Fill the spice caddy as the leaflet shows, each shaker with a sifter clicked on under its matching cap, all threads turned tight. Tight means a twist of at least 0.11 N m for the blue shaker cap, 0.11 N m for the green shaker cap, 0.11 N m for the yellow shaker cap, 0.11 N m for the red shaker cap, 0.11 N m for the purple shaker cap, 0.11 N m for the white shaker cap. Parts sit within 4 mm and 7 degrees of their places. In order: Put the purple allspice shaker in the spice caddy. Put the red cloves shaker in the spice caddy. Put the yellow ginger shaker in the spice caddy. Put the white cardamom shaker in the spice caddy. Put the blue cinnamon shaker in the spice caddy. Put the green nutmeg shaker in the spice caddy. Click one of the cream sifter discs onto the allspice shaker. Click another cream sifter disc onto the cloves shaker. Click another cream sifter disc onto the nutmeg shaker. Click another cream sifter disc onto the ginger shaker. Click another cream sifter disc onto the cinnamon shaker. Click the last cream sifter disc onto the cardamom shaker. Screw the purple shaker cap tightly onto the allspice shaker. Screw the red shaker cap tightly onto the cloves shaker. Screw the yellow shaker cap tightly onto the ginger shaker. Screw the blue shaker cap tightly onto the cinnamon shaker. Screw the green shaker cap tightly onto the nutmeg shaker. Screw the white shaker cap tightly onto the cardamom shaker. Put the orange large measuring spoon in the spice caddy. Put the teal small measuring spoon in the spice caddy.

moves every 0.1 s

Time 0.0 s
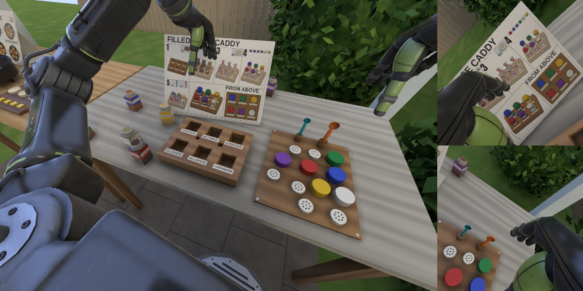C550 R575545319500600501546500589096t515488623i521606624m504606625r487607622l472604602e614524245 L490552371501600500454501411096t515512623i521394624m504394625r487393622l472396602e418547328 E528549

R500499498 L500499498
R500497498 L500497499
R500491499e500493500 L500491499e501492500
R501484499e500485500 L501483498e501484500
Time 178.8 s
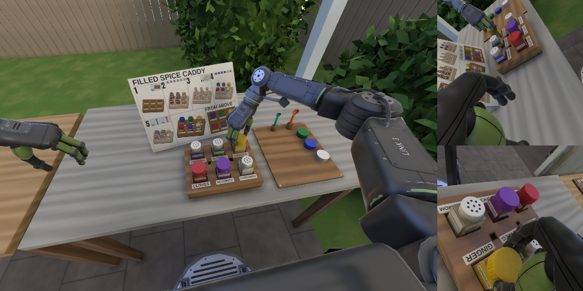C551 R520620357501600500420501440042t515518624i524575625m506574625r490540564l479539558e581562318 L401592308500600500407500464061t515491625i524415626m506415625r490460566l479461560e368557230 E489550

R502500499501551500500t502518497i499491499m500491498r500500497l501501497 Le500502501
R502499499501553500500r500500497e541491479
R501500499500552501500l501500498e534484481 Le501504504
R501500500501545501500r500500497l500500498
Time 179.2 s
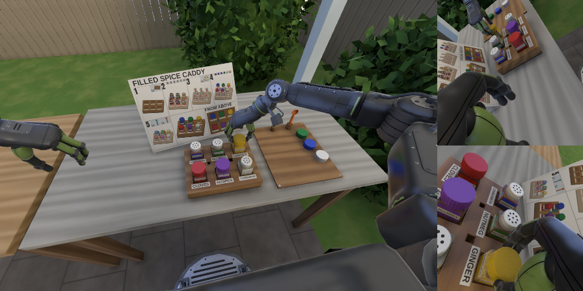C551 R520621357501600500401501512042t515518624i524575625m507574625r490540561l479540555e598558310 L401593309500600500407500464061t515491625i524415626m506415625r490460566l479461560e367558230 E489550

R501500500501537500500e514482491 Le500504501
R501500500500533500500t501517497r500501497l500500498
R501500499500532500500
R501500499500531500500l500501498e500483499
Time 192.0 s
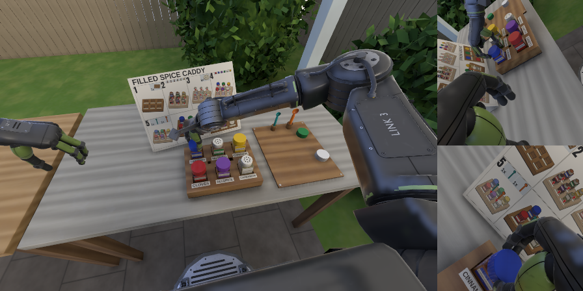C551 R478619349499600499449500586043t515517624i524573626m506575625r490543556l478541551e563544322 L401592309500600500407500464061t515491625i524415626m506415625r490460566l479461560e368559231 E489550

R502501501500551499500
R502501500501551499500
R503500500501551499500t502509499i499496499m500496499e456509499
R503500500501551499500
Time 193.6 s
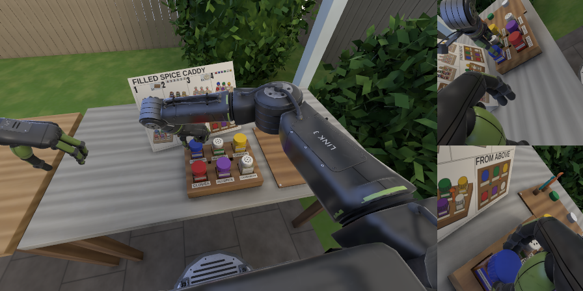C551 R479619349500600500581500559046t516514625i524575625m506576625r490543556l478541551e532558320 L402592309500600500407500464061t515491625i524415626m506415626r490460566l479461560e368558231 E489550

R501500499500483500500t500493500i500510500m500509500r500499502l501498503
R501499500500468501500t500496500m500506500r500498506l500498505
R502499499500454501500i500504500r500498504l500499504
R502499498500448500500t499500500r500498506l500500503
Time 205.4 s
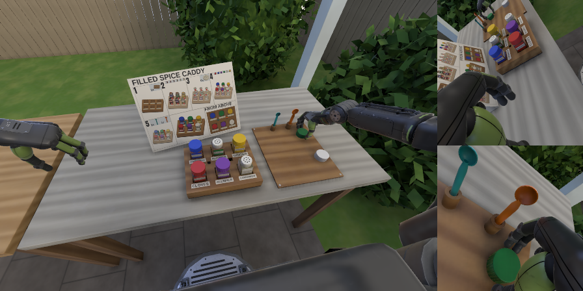C551 R597639384500600501489499599053t515512625i524580626m506579625r490540566l479539560e616559292 L401592309500600500407500464061t515491625i524415626m506415625r490460566l479461560e367558231 E489550

Rt500504500i500495500m500495500
Rt500504500i500495500m500495500
Rt500504500i500495500m500495500
Rt500500499i500494500m500495500
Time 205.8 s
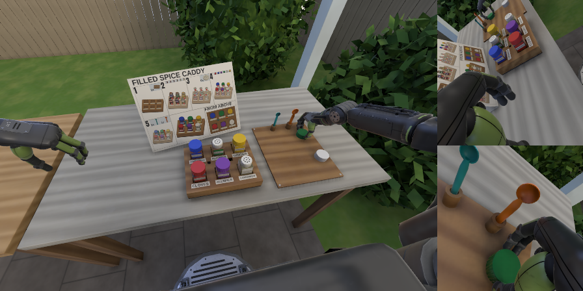C551 R597639384500600501489499599045t515515625i524574626m506574626r490540566l479539560e616559292 L401592309500600500407500464061t515491625i524415626m506415625r490460566l479461560e367558231 E489550

R500497499t500501500i500499500m500499500
R499489495t500506499i499498499m500499499r500500499l500501499
R497479490500498500500t501512499i499498499m500498499r500500497l501500497
R488474481500486500500m500497499
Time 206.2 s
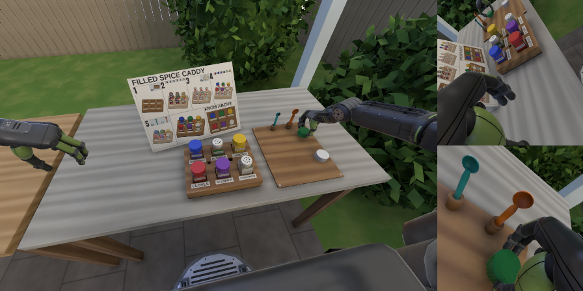C551 R596633381500600501486499599044t515516624i524574625m506574625r490540564l479539558e618557290 L401592309500600500407500464061t515491625i524415626m506415626r490460566l479461560e367558230 E489550

R477474473500474500500i500495499m500495499r500500497l501501497e513492482
R468476472500467500500r500500497l501501497e509494486
R463478475499466501500r500500497e504497494
R459481477499466501500r500500497l500500498e500499500
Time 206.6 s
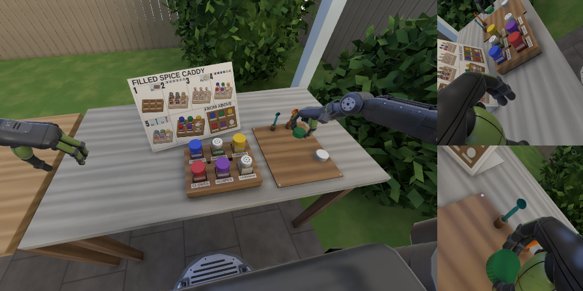C551 R582624371499600501443499582043t515516624i524574625m506573625r490540561l479540555e622555284 L401592309500600500407500464061t515491625i524415626m506415625r490460566l479461560e367558231 E489550

R457483479500466501500e497498506
R456485480500465500500t500509499r500500497l500500498e492498511
R456485481499465500500
R455487482499466500500
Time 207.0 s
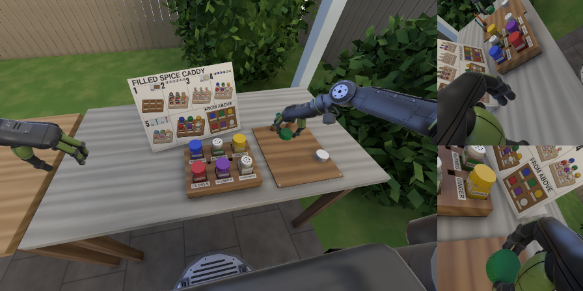C551 R564618363500600501410500543043t515516624i524574625m506573625r491540558l479540552e620554288 L401592309500600500407500464061t515491625i524415626m506415626r490460566l479461560e367558231 E489550

R455488483500467501500r500501498l500501499
R455488483500467501500
R455488484500466500500
R454489486499466500500r499501499l500501499e471498532
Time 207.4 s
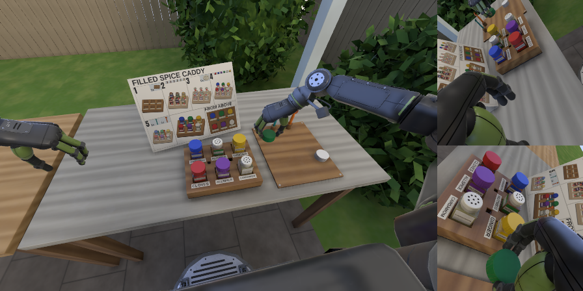C551 R544613356500600501400500494043t515516624i524574625m506573625r491541557l479541552e612555298 L401592309500600500407500464061t515491625i524415626m506415625r490460566l479461560e367558231 E489550

R454491487499467500500e465497533
R454491488500467500500e461498532
R453491489500467500500r500502500e456499531
R453492491500467501500e451501530
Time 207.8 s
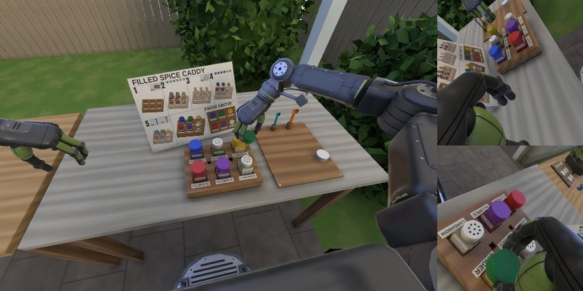C551 R524610351500600500415500447043t515516624i524574625m506573625r490542556l478542551e596553311 L401592308500600500407500464061t515491625i524415626m506415625r490460566l479461560e367558231 E489550

R453493493500467501500e444500528
R453495495500467500500e437500525
R454498499501468500500e431501521
R463502506501474500500
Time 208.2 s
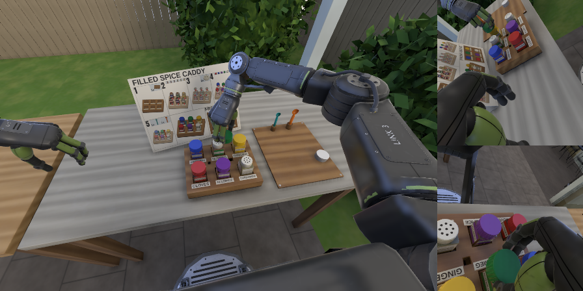C551 R504609350499600500449500414043t515516624i524574625m506573625r490543556l478542551e570554321 L401593308500600500407500464061t515491625i524415626m506415625r490460566l479461560e368558230 E489550

R475504511500481500500
R489503508500490500500
hold
hold
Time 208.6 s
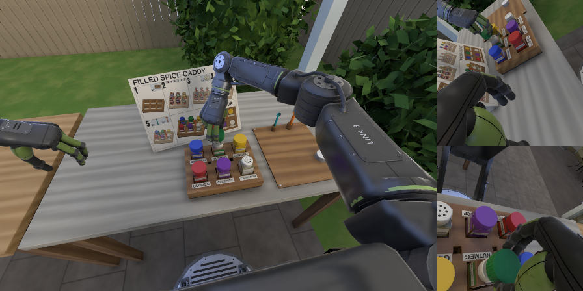C551 R499610353500600500461499408043t515516624i524574625m506573625r490543556l478542551e555555323 L402592308500600500407500464061t515491625i524415626m506415625r490460566l479461560e368558230 E489550

hold
R501499499
hold
R500502499
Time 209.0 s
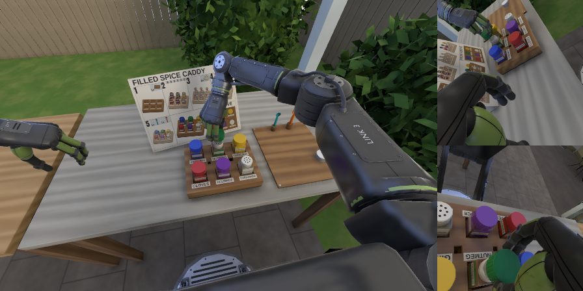C551 R499610353500600500461500408043t515516624i524574625m506573625r490543556l478542551e555555323 L401592308500600500407500464061t515491625i524415626m506415625r490460566l479461560e368558230 E489550

R500508498
R500513497
R500515497500500499500
R501515498
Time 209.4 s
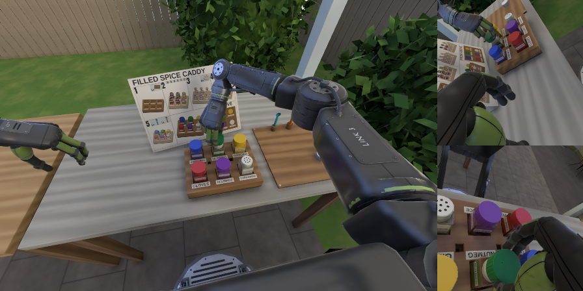C551 R499616352501600500461500408043t515516624i524574625m506573625r490543556l478542551e554558323 L401592308500600500407500464061t515491625i524415626m506415626r490460566l479461560e368558230 E489550

R501514499
R501510499
R501504499
R501500499501506501500
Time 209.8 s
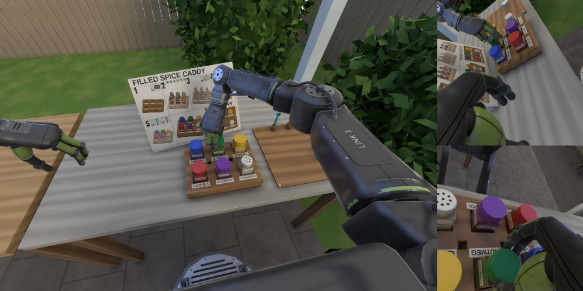C551 R499620353501600500460500408043t515516624i524574625m506573625r490543556l478542551e554561323 L401592308500600500407500464061t515491625i524415626m506415626r490460566l479461560e368558230 E489550

R501501499501518500500e519498500
R501501500500532500500
R501501500500543500500
R501501500501548500500e549495491
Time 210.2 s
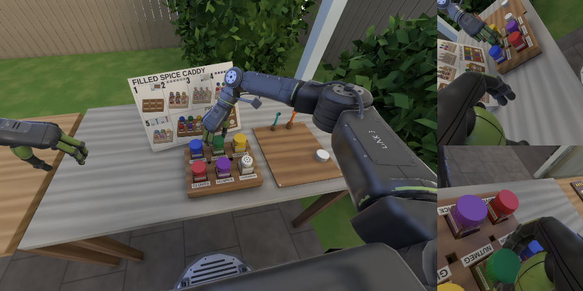C551 R498619353501600500421501439043t515516624i524573625m506573625r490543556l478542551e567559322 L401592309500600500407500464061t515491625i524415626m506415626r490460566l479461560e368558231 E489550

R501501500501550500500
R501501500500549501500e538486489
R501501500500545501500
R501501500501541501500e517475493
